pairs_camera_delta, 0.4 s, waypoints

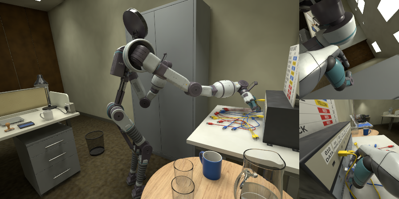R 817 85 1099, 49 83 -26, -69 19 -70, 0, tips 23 45 134, 27 73 137, 9 56 78. L -6 -419 1565, -25 -39 89, 97 -13 21, 7, tips 24 -39 133, 26 -78 136, 9 -54 93. Base. Camera 1251, -7 -97 -24

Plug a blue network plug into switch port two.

R: position x=+6 y=+0 z=-5 rotation rx=+0.1 ry=+0.6 rz=+0.2 grip=+1 thumb thumb_x=+3 thumb_y=+11 thumb_z=-5 index index_x=+2 index_y=-13 index_z=-7 middle middle_x=+0 middle_y=+0 middle_z=+0 | L: position x=+0 y=+0 z=+0 grip=-1 thumb thumb_x=+0 thumb_y=+0 thumb_z=+0 index index_x=+0 index_y=+0 index_z=-1 middle middle_x=+0 middle_y=+0 middle_z=-1 | base forward=+0 left=+0 turn_left=+0.0
